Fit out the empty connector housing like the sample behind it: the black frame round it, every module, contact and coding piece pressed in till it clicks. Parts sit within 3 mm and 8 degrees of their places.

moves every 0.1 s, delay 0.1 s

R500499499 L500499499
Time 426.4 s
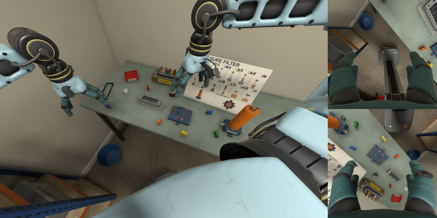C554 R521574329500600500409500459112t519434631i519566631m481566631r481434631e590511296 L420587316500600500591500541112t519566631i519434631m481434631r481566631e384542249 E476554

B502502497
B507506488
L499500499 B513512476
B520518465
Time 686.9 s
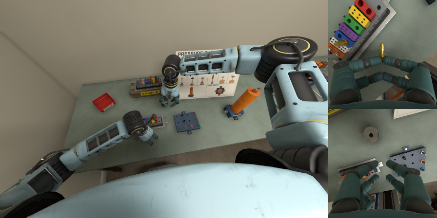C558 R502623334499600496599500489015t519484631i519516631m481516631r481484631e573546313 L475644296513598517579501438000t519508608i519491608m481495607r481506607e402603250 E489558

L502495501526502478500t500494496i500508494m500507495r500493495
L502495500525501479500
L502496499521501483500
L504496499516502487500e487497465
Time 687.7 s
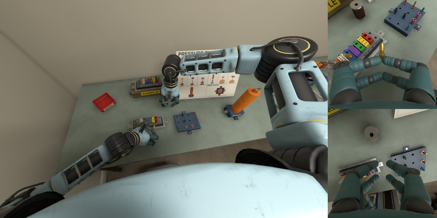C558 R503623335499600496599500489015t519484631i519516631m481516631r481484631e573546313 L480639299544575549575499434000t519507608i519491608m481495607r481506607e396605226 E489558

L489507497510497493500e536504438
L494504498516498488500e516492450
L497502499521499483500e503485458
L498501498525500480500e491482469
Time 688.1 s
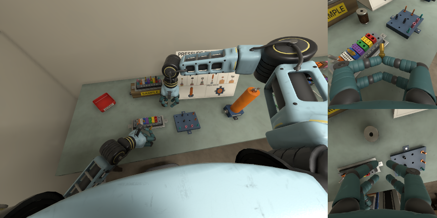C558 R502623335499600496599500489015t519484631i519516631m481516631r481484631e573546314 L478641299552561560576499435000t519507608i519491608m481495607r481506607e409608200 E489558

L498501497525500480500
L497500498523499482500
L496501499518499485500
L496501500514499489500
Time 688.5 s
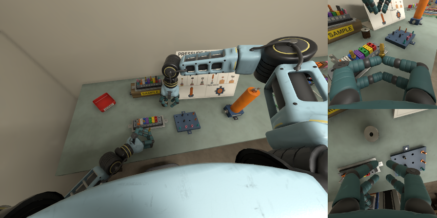C558 R503623335499600496599500489015t519484631i519516631m481516631r481484631e573546314 L478641299561535571576500435000t519507608i519491608m481495607r481506607e404603197 E489558

L497501500509499492500
hold
hold
hold
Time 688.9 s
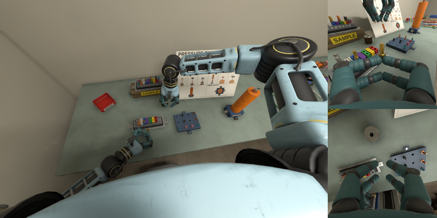C558 R503623335499600496599500489015t519484631i519516631m481516631r481484631e573546313 L477641299563522575577500436000t519507608i519491608m481495607r481506607e397601203 E489558

hold
L500499499
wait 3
R494495490499503500500t500501500i500498500m500499500r500501500
R485492480497508500500i500499500
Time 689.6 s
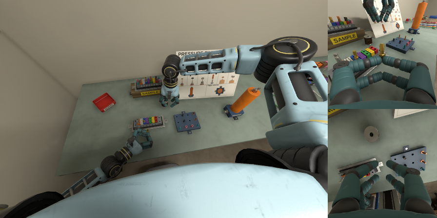C558 R503623335499600496599500489015t519484631i519516631m481516631r481484631e573546314 L477641299563522575576500436000t519507608i519491608m481495607r481506607e396601203 E489558

R474493466492517501500
R467497454488526502500
R463501447485532503500
R462502445485534504500
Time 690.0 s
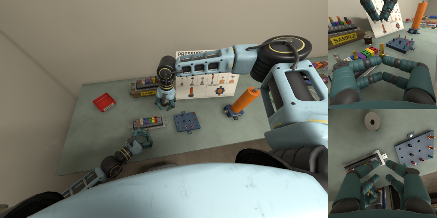C558 R494621324497599488595500470013t519485631i519515631m481515631r481485631e568547315 L477641299563522575576500436000t519507608i519491608m481495607r481506607e396601203 E489558

R464502447486531504500
R468502453489526504500
R476506464493518504500
R485509477496510503500 Li500508495r500492495
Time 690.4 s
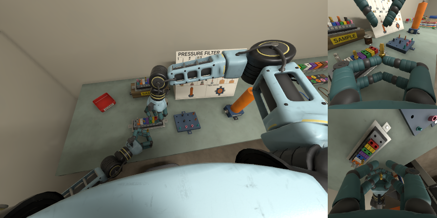C558 R483622308487596477581497441013t519485631i519515631m481515631r481485631e564550316 L477641299563522575576500436000t519507608i519491608m481495607r481506607e396601203 E489558

R493508488
hold
hold
hold
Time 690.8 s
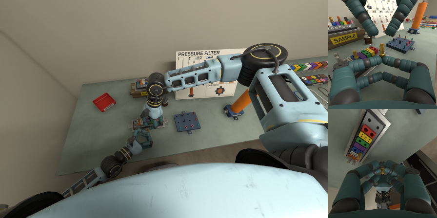C558 R480624304484596476577497436013t519485631i519515631m481515631r481485631e563551316 L477641299563522575576500436000t519507608i519491608m481495607r481505608e396601203 E489558

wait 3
R501500500
hold
hold
R501500499
hold
hold
R500504497
R499509495
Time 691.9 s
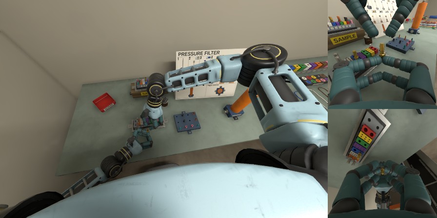C558 R480625304484596475577497436013t519485631i519515631m481515631r481485631e563551316 L477641299563522575576500436000t519507608i519491608m481495608r481505608e396601203 E489558

R498513494
R498514495
R498513496
R499510496
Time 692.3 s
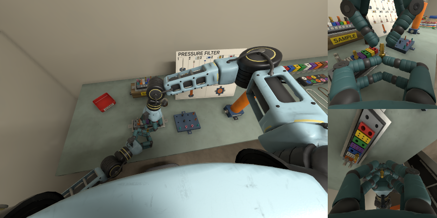C558 R479629302484596475577497436013t519485631i519515631m481515631r481485631e562553316 L477641299563522575576500436000t519507608i519491608m481495608r481505608e396601203 E489558

R499507497
hold
R500502498
hold
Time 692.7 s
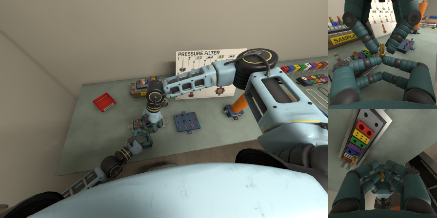C558 R479631302484596475577497436013t519485631i519515631m481515631r481485631e561555316 L477641299563522575576500436000t519507608i519491608m481495608r481505608e396601203 E489558

hold
Rt500505500i500495500m500495500r500505500
hold
Rt500505500i500494500r500505500
Rt500505500i500494500m500495500
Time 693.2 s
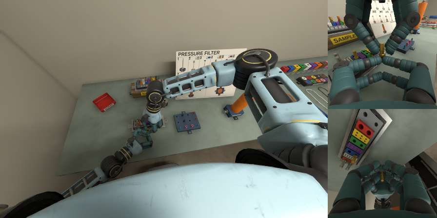C558 R479631301484596475577497436007t519489631i519512631m481512631r481488631e561555316 L477641299563522575576500436000t519507608i519491608m481495608r481505608e396601203 E489558

Rt500505500i500494500m500501500r500500499
Rt500501499i500498499m500498499r500503499
Rt500503498i500495497m500493497r500508497
Rt500506496i500490494m500487494r500514494
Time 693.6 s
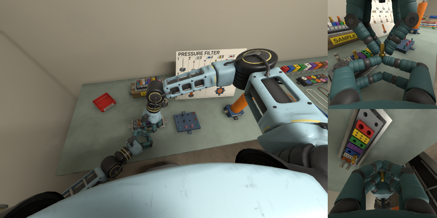C558 R479631301484596475577497436000t519493631i519507632m481512631r481488631e561555316 L477641299563522575576500436000t519507608i519491608m481495608r481505608e396601203 E489558

Rt500509495i500485492m500483492r500517492
Rt500503499i500495498m500493497r500508497
Rt500501500i500498499m500496498r500505498
Rt500499500i500499499
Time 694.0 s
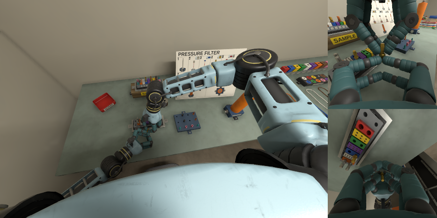C558 R479631301484596475577497436000t519494630i519505630m481510631r481490631e561555316 L477641299563522575576500436000t519507608i519491608m481495608r481505608e396601203 E489558

hold
Rt500501499
Ri500498499
Lt500497498i500504498m500504498r500496498
Rt500502500i500497499 Lt500500499i500499500m500499500r500499500
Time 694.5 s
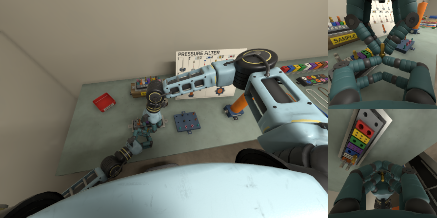C558 R479631301484596475577497436000t519493630i519506630m481511631r481490631e561555316 L477641299563522575576500436000t519507608i519491608m481495608r481505608e396601203 E489558

Lt500502500i500498500m500498500r500502500
Lt500504500i500496499m500496499r500504499
Lt500510500i500491499m500490499r500510499
Lt500510500i500491500m500491500r500510500
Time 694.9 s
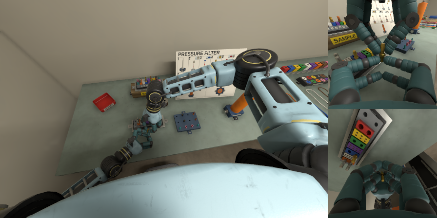C558 R479631301484596475577497436000t519493630i519506630m481511631r481490631e561555316 L477641299563522575576500436006t519510608i519488608m481491608r481508608e396601203 E489558

Lt500506501i500495501m500492501r500508501
Li500499501
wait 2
R501498500
R501496501
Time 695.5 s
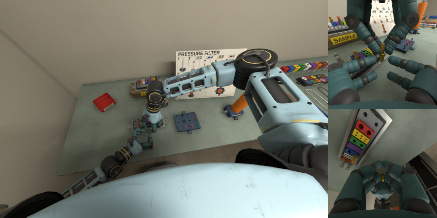C558 R479631301484596475577497436000t519493630i519506630m481511631r481490631e561555316 L477641299563522575576500436020t519518609i519482609m481482609r481517609e396601203 E489558

R502492501
R502491501
R502492501 L499499497
L496498493
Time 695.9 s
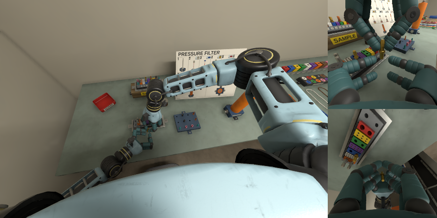C558 R479629302483596475577497436000t519493630i519506630m481511631r481490631e562554316 L477641299563522575576500436020t519518609i519482609m481482609r481517609e396601203 E489558

L491496487
L486494482
L482493477501500500500
L481493476
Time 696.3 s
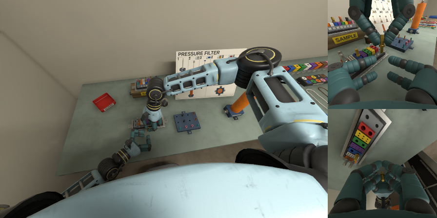C558 R479628302484596475577497436000t519493630i519506630m481511631r481490631e562553316 L474640296563522575577500436020t519518609i519482609m481482609r481517609e394598201 E489558

L486494482
hold
hold
hold
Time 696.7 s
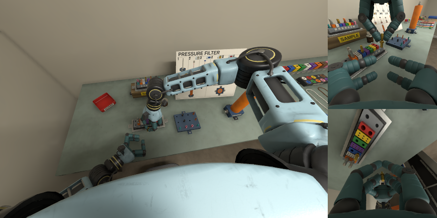C558 R479628302484596475577497436000t519493630i519506630m481511631r481490631e562553316 L469638290563522575576500436020t519518609i519482609m481482609r481518609e389591199 E489558

L501500499
hold
hold
R495499505504496498500
R489498512507490496500
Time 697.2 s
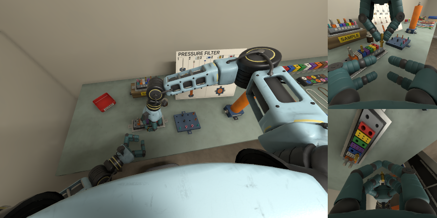C558 R479628303484596476577497437000t519493630i519506630m481511631r481490631e561553316 L469638289563522575576500436020t519518609i519482609m481482609r481518609e388590199 E489558

R480497521512483494500
R474496526516478492500
R473498527517477493500
R476501524516479494500
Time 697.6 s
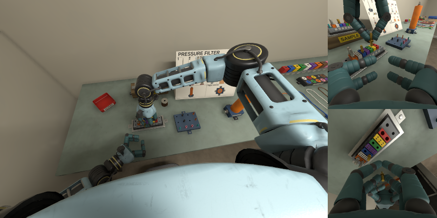C558 R472628310495599488589499454000t519493630i519506630m481511631r481490631e548551316 L469638289563522575577500436020t519518609i519482609m481482609r481518609e389590199 E489558

R483506517513484496500
R490509511509490498500
R496508505505494499500
R499505502
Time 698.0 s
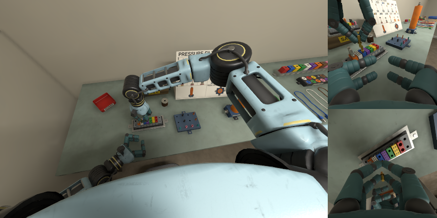C558 R468630316500600499595500467000t519493630i519506630m481511631r481490631e541551315 L469638289563522575577500436020t519518609i519482609m481482609r481518609e389590199 E489558

hold
hold
hold
R501493500
R501487502
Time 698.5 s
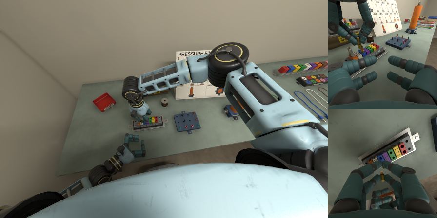C558 R467631316500600500595500469000t519493630i519506630m481511631r481490631e540551315 L469638289563522575576500436020t519518609i519482609m481482609r481518609e389590199 E489558

R503482509500500498500
R505484517499500497500
R506496521499500496500
R505511520499500496500
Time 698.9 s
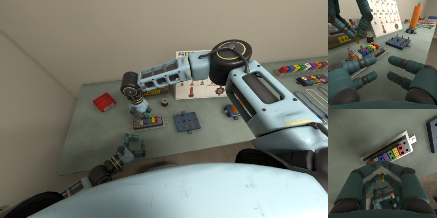C558 R468626318502600500595498468000t519493630i519506630m481511631r481490631e540549315 L469638289563522575576500436020t519518609i519482609m481482609r481518609e389590199 E489558

R504521513
R503524507
R502521502
R501516500
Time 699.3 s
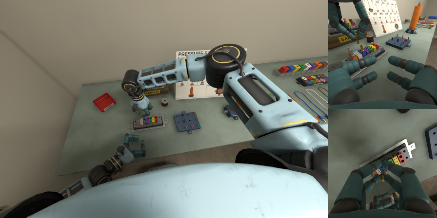C558 R469632324505600498595494468000t519493630i519506630m481511631r481490631e538553315 L469638289563522575576500436020t519518609i519482609m481482609r481518609e389590199 E489558

R501511499
R501507499
R501504499500500500500
hold
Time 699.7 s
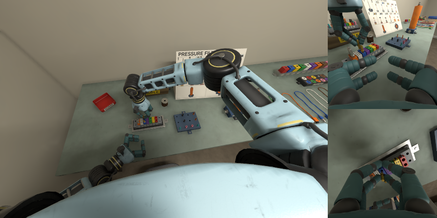C558 R469636324505600499595495469000t519493630i519506630m481511631r481490631e537554314 L469638289563522575576500436020t519518609i519482609m481482609r481518609e389590199 E489558

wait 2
R502500499
R502501499
hold
R501502499
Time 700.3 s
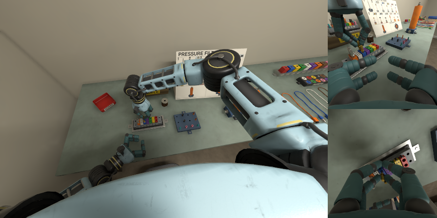C558 R469636324505600498595494469000t519493630i519506630m481511631r481490631e537555314 L469638289563522575576500436020t519518609i519482609m481482609r481518609e389590199 E489558

R501502499
R501503499
R501503499
R501504500
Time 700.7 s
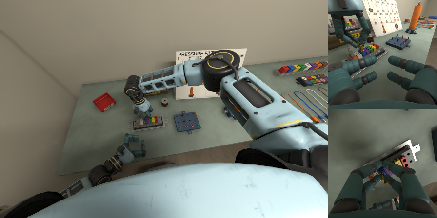C558 R469637324505600498595494469000t519493630i519506630m481511631r481490631e537555314 L469638289563522575576500436020t519518609i519482609m481482609r481518609e389590199 E489558

hold
hold
hold
R501502499
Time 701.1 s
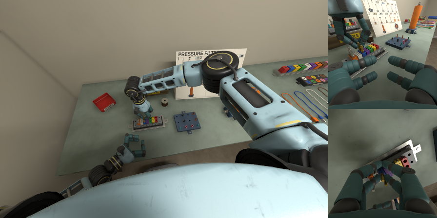C558 R469638324505600498595494469000t519493630i519506630m481511631r481490631e537556314 L469638289563522575576500436020t519518609i519482609m481482609r481518609e389590199 E489558

R502503499m500495499
R502503499e497500500
R502504499e498499500
Le499499502
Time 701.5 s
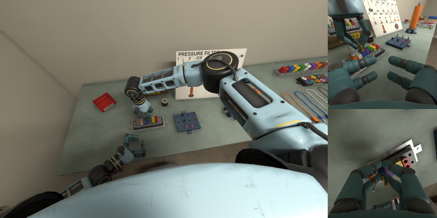C558 R469638324505600498595495469000t519493630i519506630m481511631r481491630e537555314 L469638290563522575576500436020t519518609i519482609m481482609r481518609e389591199 E489558

hold
hold
hold
hold
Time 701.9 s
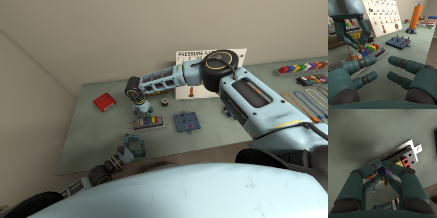C558 R469639324505600498595495468000t519493630i519506630m481511631r481491630e536555314 L469638290563522575576500436020t519518609i519482609m481482609r481518609e388590200 E489558

hold
R502503499
hold
hold
hold
